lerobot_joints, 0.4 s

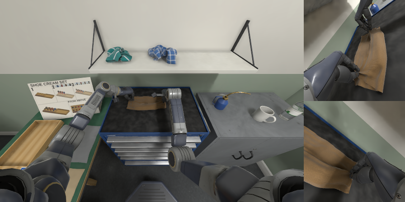R joints -26 40 23 72 -14 -65 1, 658 -87 996, 14 4 -99, 99 4 14, 0, tips 14 38 125, 20 50 126, 4 50 126, -13 47 122, -27 49 110. L joints 29 59 -53 49 84 -59 -62, 673 154 995, 19 -17 -97, -51 82 -25, 0, tips 14 -41 124, 23 -50 126, 5 -46 125, -13 -47 122, -28 -49 109. Torso joints 686. Base. Head 0 46. Camera 116 1 1549, 70 0 -72, 0 -100 0
{"right_j1.pos": -26.1, "right_j2.pos": 40.4, "right_j3.pos": 22.9, "right_j4.pos": 72.4, "right_j5.pos": -14.3, "right_j6.pos": -64.7, "right_j7.pos": 1.2, "right_grip.pos": 0, "right_thumb_x.pos": 14.2, "right_thumb_y.pos": 38.1, "right_thumb_z.pos": 125.4, "right_index_x.pos": 19.7, "right_index_y.pos": 50.4, "right_index_z.pos": 125.6, "right_middle_x.pos": 4.0, "right_middle_y.pos": 49.5, "right_middle_z.pos": 126.0, "right_ring_x.pos": -12.8, "right_ring_y.pos": 47.0, "right_ring_z.pos": 121.9, "right_little_x.pos": -27.2, "right_little_y.pos": 48.7, "right_little_z.pos": 109.7, "left_j1.pos": 29.1, "left_j2.pos": 58.7, "left_j3.pos": -52.6, "left_j4.pos": 49.2, "left_j5.pos": 83.7, "left_j6.pos": -59.4, "left_j7.pos": -61.7, "left_grip.pos": 0, "left_thumb_x.pos": 14.3, "left_thumb_y.pos": -40.5, "left_thumb_z.pos": 124.5, "left_index_x.pos": 23.5, "left_index_y.pos": -49.9, "left_index_z.pos": 125.6, "left_middle_x.pos": 4.7, "left_middle_y.pos": -45.9, "left_middle_z.pos": 125.3, "left_ring_x.pos": -12.6, "left_ring_y.pos": -47.2, "left_ring_z.pos": 121.7, "left_little_x.pos": -27.8, "left_little_y.pos": -49.2, "left_little_z.pos": 109.2, "t1.pos": 686.2, "forward.pos": 0.0, "left.pos": 0.0, "turn_left.pos": 0.0, "pan.pos": 0.1, "tilt.pos": 45.7}

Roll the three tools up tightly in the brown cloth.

{"right_j1.pos": -25.5, "right_j2.pos": 41.6, "right_j3.pos": 22.9, "right_j4.pos": 70.3, "right_j5.pos": -14.5, "right_j6.pos": -64.5, "right_j7.pos": 1.1, "right_grip.pos": 0, "right_thumb_x.pos": 17.0, "right_thumb_y.pos": 60.0, "right_thumb_z.pos": 117.4, "right_index_x.pos": 19.5, "right_index_y.pos": 37.8, "right_index_z.pos": 120.7, "right_middle_x.pos": 4.0, "right_middle_y.pos": 43.9, "right_middle_z.pos": 123.4, "right_ring_x.pos": -12.7, "right_ring_y.pos": 47.3, "right_ring_z.pos": 121.9, "right_little_x.pos": -27.1, "right_little_y.pos": 48.6, "right_little_z.pos": 109.7, "left_j1.pos": 27.7, "left_j2.pos": 59.8, "left_j3.pos": -53.0, "left_j4.pos": 46.9, "left_j5.pos": 83.1, "left_j6.pos": -59.4, "left_j7.pos": -61.7, "left_grip.pos": 0, "left_thumb_x.pos": 17.2, "left_thumb_y.pos": -58.7, "left_thumb_z.pos": 117.5, "left_index_x.pos": 20.3, "left_index_y.pos": -38.4, "left_index_z.pos": 121.0, "left_middle_x.pos": 4.7, "left_middle_y.pos": -42.6, "left_middle_z.pos": 123.7, "left_ring_x.pos": -12.6, "left_ring_y.pos": -47.1, "left_ring_z.pos": 121.7, "left_little_x.pos": -27.7, "left_little_y.pos": -49.1, "left_little_z.pos": 109.2, "t1.pos": 686.2, "forward.pos": -0.1, "left.pos": 0.0, "turn_left.pos": 0.0, "pan.pos": 0.2, "tilt.pos": 45.7}
